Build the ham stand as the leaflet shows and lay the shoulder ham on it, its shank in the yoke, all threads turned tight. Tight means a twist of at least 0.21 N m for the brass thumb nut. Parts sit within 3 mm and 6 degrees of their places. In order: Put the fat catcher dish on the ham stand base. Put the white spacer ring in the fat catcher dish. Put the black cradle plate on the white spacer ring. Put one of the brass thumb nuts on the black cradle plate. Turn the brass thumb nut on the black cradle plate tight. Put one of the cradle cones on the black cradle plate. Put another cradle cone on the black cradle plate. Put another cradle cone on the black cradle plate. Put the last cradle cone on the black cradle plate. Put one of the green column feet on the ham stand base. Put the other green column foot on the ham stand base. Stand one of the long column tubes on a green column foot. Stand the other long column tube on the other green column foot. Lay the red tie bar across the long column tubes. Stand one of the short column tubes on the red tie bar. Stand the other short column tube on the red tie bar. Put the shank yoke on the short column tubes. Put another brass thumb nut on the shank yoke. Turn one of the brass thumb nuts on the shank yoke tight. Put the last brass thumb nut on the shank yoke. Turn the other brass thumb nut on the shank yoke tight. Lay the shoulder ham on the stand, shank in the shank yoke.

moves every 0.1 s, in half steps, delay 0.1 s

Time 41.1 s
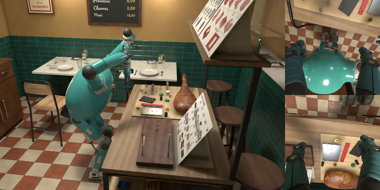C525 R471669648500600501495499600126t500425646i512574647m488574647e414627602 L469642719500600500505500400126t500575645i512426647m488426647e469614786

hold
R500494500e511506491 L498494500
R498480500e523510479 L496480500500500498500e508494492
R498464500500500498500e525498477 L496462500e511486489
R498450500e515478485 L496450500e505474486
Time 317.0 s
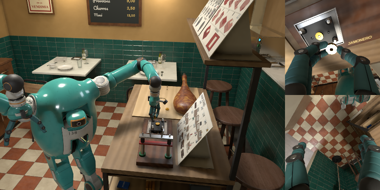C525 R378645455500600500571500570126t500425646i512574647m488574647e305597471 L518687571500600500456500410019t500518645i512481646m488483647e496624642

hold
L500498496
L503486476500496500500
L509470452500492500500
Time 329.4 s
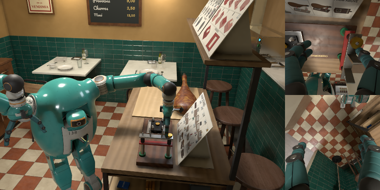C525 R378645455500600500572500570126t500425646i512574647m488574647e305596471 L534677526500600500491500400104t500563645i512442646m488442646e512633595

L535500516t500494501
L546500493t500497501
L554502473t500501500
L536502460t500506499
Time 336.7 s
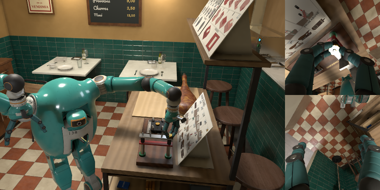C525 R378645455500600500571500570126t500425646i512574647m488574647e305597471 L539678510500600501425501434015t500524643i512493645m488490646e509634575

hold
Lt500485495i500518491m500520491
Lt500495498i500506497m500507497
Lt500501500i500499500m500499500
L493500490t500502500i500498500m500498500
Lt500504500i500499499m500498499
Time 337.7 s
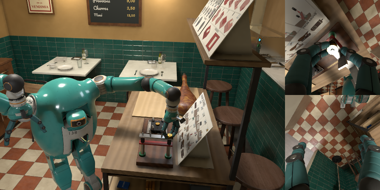C525 R378645455500600500572500570126t500425646i512574647m488574647e305597471 L538678509500600500424500435026t500527643i512486646m488483647e509634575

L500500496500458500500t500494500i500502499m500502499
L502500496500418500500t500495500
L502500498500398502500i500503499
L498500500500394502500m500504499
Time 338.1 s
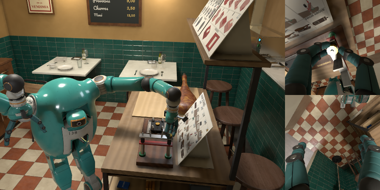C525 R378645455500600500572500570126t500425646i512574647m488574647e305597471 L539678508500600500464500407020t500521643i512488645m488481647e509634574

L496500500500394500500m500506499
L496500500500402500500m500507498
L496500498500436500500m500508498
hold
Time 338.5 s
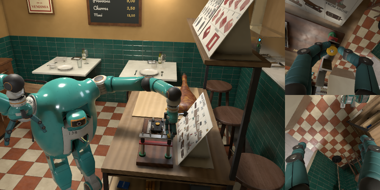C525 R378645455500600500571500570126t500425646i512574647m488574647e305597471 L539678509500600500529500404019t500521643i512489645m488481647e509634575

Li500499501m500508498
Lm500509498
Lm500509497
Li500498501m500510497
hold
Lt500501501i500498501m500509497
Lt500498500i500503499
Lt500485495i500512495m500517493
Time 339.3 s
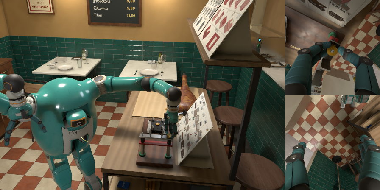C525 R378645455500600500571500570126t500425646i512574647m488574647e305597471 L539678509500600500531500405019t500522644i512488646m488482647e509634575

Lt500474488i500520490m500525488
Lt500474487i500521489m500527487
L496498494498510500500t500474487i500521490m500528487
L496498494498526500500i500519491
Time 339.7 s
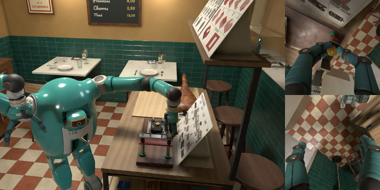C525 R378645455500600500571500570126t500425646i512574647m488574647e305597471 L539678509500600501530500405013t500518643i512492644m488483647e509634575

L496498494500528500500t500475488
L496498494500518500500m500529487
hold
hold
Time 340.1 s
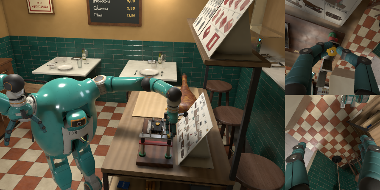C525 R378645455500600500571500570126t500425646i512574647m488574647e305597471 L539678509500600501517501401013t500518643i512492645m488483647e509634575

L494498496498518500500
L494498496498530500500
L494498496498524500500
L494498496500512500500
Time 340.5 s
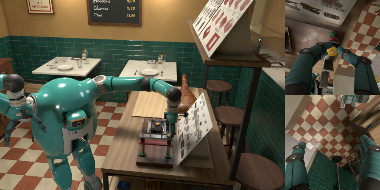C525 R378645455500600500571500570126t500425646i512574647m488574647e305597471 L539678509500600500506500400013t500518643i512492645m488483647e509634575

hold
hold
L494498496498518500500
L494498496498532500500
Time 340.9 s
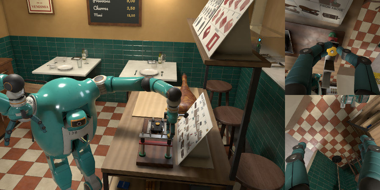C525 R378645455500600500571500570126t500425646i512574647m488574647e305597471 L539678509500600501502501400013t500518643i512493645m488483647e509634575

L494498496498526500500
hold
hold
Lt500480491i500513494m500522491
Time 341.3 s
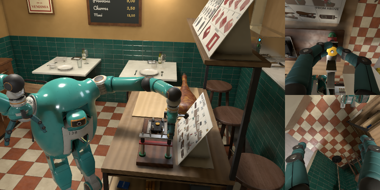C525 R378645455500600500571500570126t500425646i512574647m488574647e305597471 L539678509501600500490500401014t500518643i512492645m488483647e509634575

Lt500493497i500505498m500508497
Lt500501500i500499500m500499500
Lt500502500i500498500m500498500
Lt500503500i500498500m500497500
Lt500504500i500497499m500497499
Lt500510501i500485500m500492499
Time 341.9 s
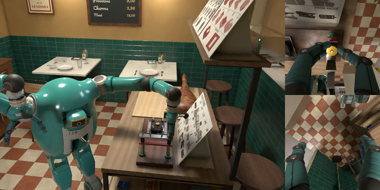C525 R378645455500600500572500570126t500425646i512574647m488574647e305597471 L539678508501600500489500401020t500521643i512488645m488479647e509634575

Lt500507501i500482500m500491499
Lt500503502i500481501m500495500
Lt500500501i500492501m500499500
L502496500i500500501
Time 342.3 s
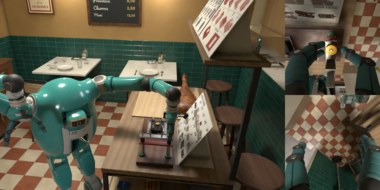C525 R378645455500600500572500570126t500425646i512574647m488574647e305597471 L538678508500600500488500401040t500528645i512470646m488472646e509634575

L502476502
L500452508
L502442538
L506450574i500501500
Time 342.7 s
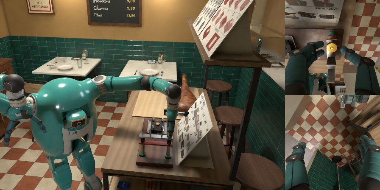C525 R378645455500600500572500570126t500425646i512574647m488574647e305597471 L538671510500600500488500401038t500528645i512472646m488473646e509630577

L510478605
L512508619
L511526623e505502624
L509532623
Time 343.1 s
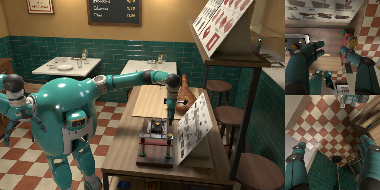C525 R378645455500600500571500570126t500425646i512574647m488574647e305597471 L540668532501600499488499401038t500528645i512473646m488473646e511629602

L509534621
L509532621500500502500
L509534623
L511534623
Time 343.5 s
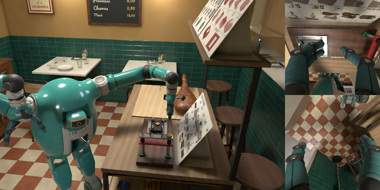C525 R378645455500600500571500570126t500425646i512574647m488574647e305597471 L541676559500600500488500401038t500528645i512473646m488473646e506629626

L511532621
L509532621
L509534621
L509534623500498500500
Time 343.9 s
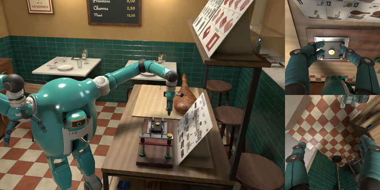C525 R378645455500600500571500570126t500425646i512574647m488574647e305597471 L543683585500600500488500401038t500528645i512473646m488473646e495624644

L511534623
L511534621
L509536623
L509536621e462486530
